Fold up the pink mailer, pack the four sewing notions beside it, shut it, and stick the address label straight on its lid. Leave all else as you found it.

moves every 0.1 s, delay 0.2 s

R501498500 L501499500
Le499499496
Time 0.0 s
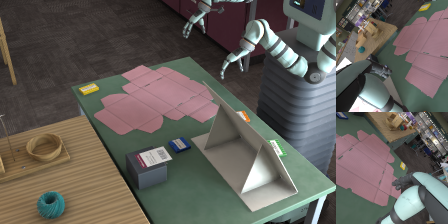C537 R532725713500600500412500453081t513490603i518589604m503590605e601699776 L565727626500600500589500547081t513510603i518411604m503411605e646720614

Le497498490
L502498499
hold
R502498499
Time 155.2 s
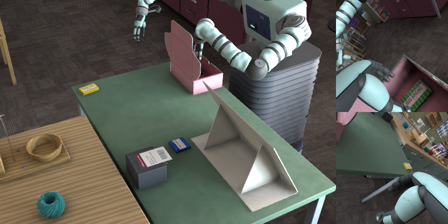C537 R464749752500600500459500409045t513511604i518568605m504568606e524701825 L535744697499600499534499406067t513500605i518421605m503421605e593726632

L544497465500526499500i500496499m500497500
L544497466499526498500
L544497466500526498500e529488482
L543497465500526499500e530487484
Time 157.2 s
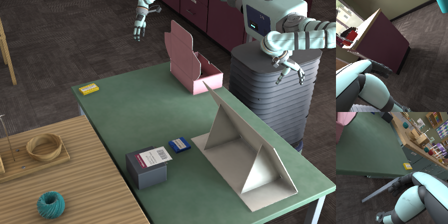C537 R464749752500600500459500409045t513511604i518568605m504568606e524701825 L630736619499600502400499508081t513510603i518412604m503411606e678679622

L544496465499526499500
L544496466499526499500
L542496468499525499500e530495538
L538496470499523500500e530511532
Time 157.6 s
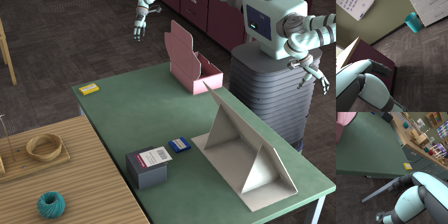C537 R464749752500600500459500409045t513511604i518568605m504568606e524701825 L646735605500600502409499541081t513510603i518412604m503411606e692673634

L526498479499516500500e522519518
L511500491e509512505
Le502503499
hold
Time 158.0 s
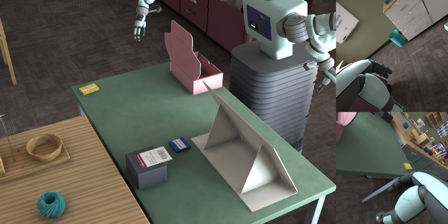C537 R465748752500600500459500409045t513511604i518568605m504568606e524701825 L659735595500600502423499564081t513510603i518411604m503411606e704677648

L501498501499500500500
B500498502
B501492507
B502485514
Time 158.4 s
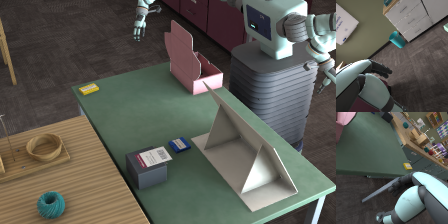C537 R464749751500600500459500409045t513511604i518568605m504568606e524701825 L660735595500600501423499564081t513510603i518411604m503411606e705677649

B502479520
B503472526
B504465533
B505460539
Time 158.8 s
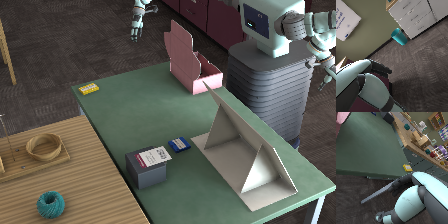C537 R459748748500600500465500406045t513511604i518568605m504568606e514701826 L664735603500600501420499560081t513510603i518411604m503411606e705677660

B505454544
B506449548
B508444553
B508440557
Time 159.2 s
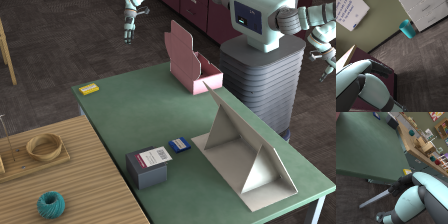C537 R449748741500600500478500403045t513511604i518568605m504568606e493701824 L671735624500600501412499548081t513510603i518411604m503411606e704677686

B509437560
B509435563
B510432565
B510430566
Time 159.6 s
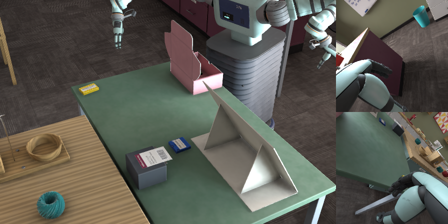C537 R438748730500600500493500400045t513511604i518568605m504568606e472701820 L675735650500600501406499534081t513510603i518412604m503411606e700677711

B510429567
B510430567
B511430567
B510431566
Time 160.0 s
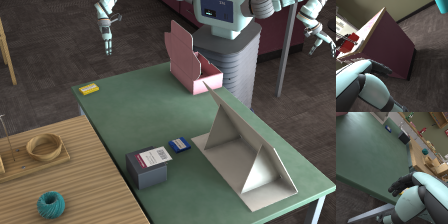C537 R425749712500600500516500401045t513511604i518568605m504568606e434701805 L674735689500600501401500511081t513510603i518412604m503411606e682677758

B510433564
B509436561
B508439558
B508443555
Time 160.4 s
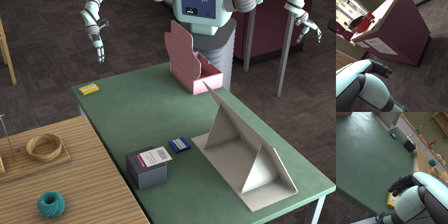C537 R418749696500600500533500406045t513511604i518568605m504568606e414701792 L668735716500600500400500494081t513510603i518412604m503411606e667677782

B507447550
B506452546
B506458541
B505463535
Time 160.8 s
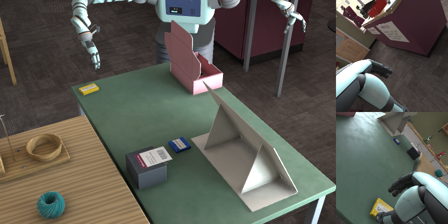C537 R414749680500600500548500412045t513511604i518568605m504568606e394701774 L657735741500600500402500478081t513510603i518412604m503411606e645677807

B503469529
L502500501 B502476523
B502483516
B501490510
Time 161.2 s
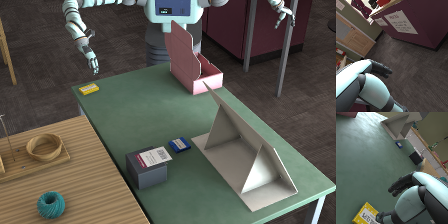C537 R413749670500600500557500418045t513511604i518568605m504568606e383701760 L649735756500600500405500468081t513510603i518411604m503411606e628677821

hold
hold
hold
hold
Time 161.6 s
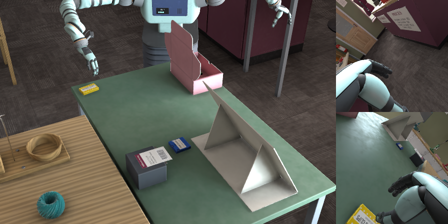C537 R414749668500600500559500419045t513511604i518568605m504568606e380701756 L647735759499600500406500465081t513510603i518412604m503411606e623677825

hold
hold
hold
hold
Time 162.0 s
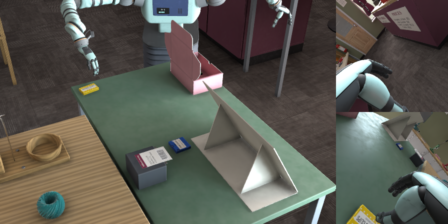C537 R414749668500600500559500419045t513511604i518568605m504568606e380701756 L647735759499600500406500465081t513510603i518412604m503411606e623677825

R499502501t500497500i500503500m500503500
R497506501t500491500i500509500m500508500
R495510501t500486500i500514500m500513500
R493513501t500487500i500514500m500514500
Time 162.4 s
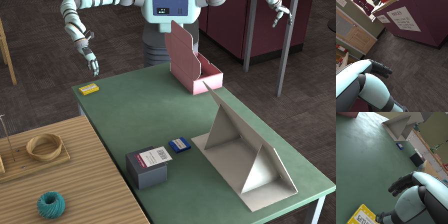C537 R414750668500600500559500419048t513509604i518569605m504570606e380701756 L647735759499600500406500466081t513510603i518412604m503411606e623677825

R492516501t500490500
R493516501
R493516501i500501500
R493516501
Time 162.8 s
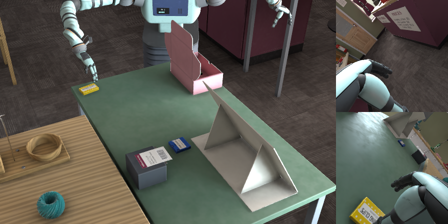C537 R410757668500600500559500419079t512493604i518585605m504585606e380705756 L647735759499600500406500466081t513510603i518412604m503411606e623677825

R494514501500501500500
R495511501
R497515502
R499519501
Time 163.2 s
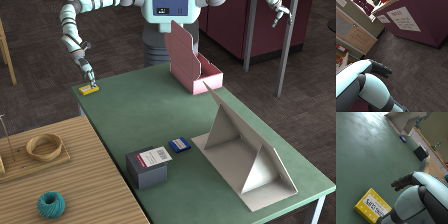C537 R408764668500600500558500419080t512493604i518586605m504585606e380708756 L647735759499600500406500466081t513510603i518411604m503411606e623677825

R500517501
R500512501
hold
R500500501
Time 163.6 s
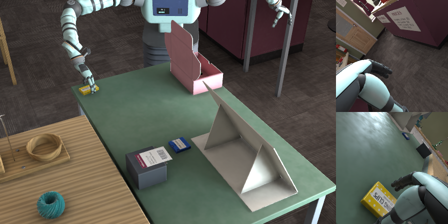C537 R407771668500600500558500419080t512493604i518586605m504585606e380712756 L647735759499600500406500466081t513510603i518411604m503411606e623677825

hold
Rt500506500i500497500m500496500
hold
Ri500497500m500496500
Rt500504500i500496500m500496500
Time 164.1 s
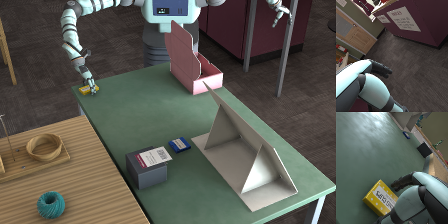C537 R407772668500600500558500419072t513498605i518583606m504583606e380713756 L647735759499600500406500466081t513510603i518411604m503411606e623677825

Rt500505500i500496500m500496500
Rt500505500i500496500m500496500
Rt500505500i500497500m500495500
Rt500505500i500497500m500495500
Rt500505500i500496500m500495500
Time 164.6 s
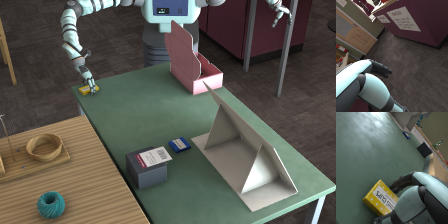C537 R407772668500600500558500419063t513503604i518578606m504578606e380713756 L647735759499600500406500466081t513510603i518412604m503411606e623677825

Rt500504500m500495500
Rt500504500i500497500m500495500
Rt500504500i500496500m500495500
Rt500504500m500498500
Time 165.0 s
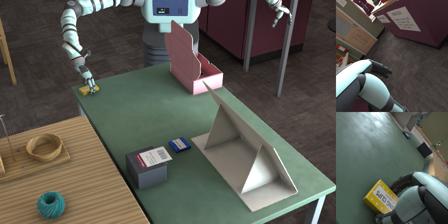C537 R407772668500600500558500419051t513509604i518574606m504571606e380713756 L647735759499600500406500466081t513510603i518411604m503411606e623677825

Rt500499500i500496500m499500500
Ri500496500
Ri500499500
Rt500509499i500497499m500497499
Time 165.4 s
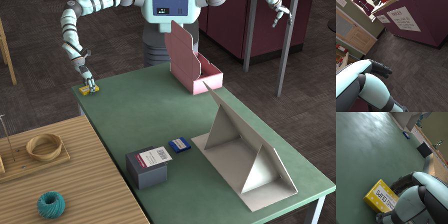C537 R407772668500600500558500419049t513508605i518569606m503570606e380713756 L647735759499600500406500466081t513510603i518411604m503411606e623677825

Rt501518498i500492499m501494499
Rt502524496i500487498m501492498
hold
Rt502522496i499485498m500490498
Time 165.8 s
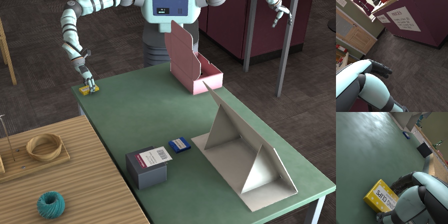C537 R407772668500600500558500419045t513512604i518569605m504569605e380713756 L647735759499600500406500466081t513510603i518411604m503411606e623677825

hold
hold
R503474504500498500500
R507452509500496500500
R516455523500489500500e493475511
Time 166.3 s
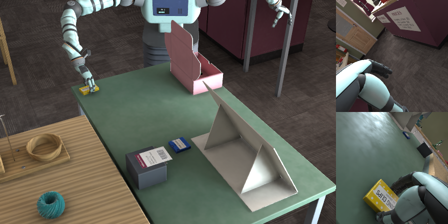C537 R407772668500600500558500419044t513511605i517568605m503568605e380713756 L647735759499600500406500466081t513510603i518412604m503411606e623677825

R527467536500482500500
R532475542500478500500
R533480545501476500500
R534482546501476500500
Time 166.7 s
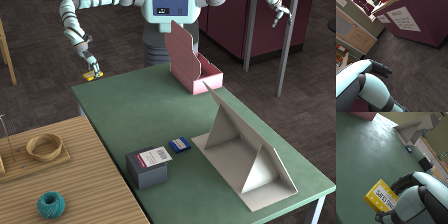C537 R416754679499600499573500432044t513511605i517568605m503568605e376701764 L647735759499600500406500465081t513510603i518411604m503411606e623677825

R535482545501476499500t500523495i500486498
R535482545502476499500
R534482546502476499500
R534482546501476499500
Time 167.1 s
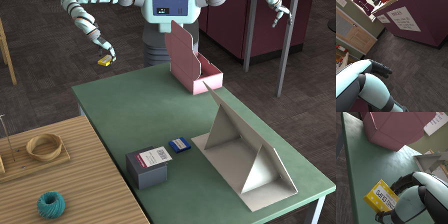C537 R429748696499600499591500458044t513511605i517568605m503568605e374698768 L647735759499600501406500465081t513510603i518412604m503411606e623677825

R532482542501478499500
R520489527501486500500
R507496510
R501498502501499499500
